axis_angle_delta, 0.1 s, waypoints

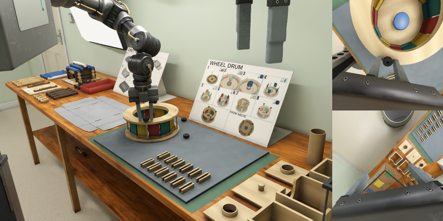R 540 -284 472, 0 0 -100, 0 100 0, 110. L 364 358 119, 0 0 -100, 100 -5 0, 34. Base. Camera 358 -732 552, 7 93 -35, 99 -10 -6

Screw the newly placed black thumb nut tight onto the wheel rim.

right position: 0.0 0.0 -0.1
left position: 0.0 0.1 0.1; rotation: 0.00 0.00 1.00 40.2
base: 0.1 0.0 0.0
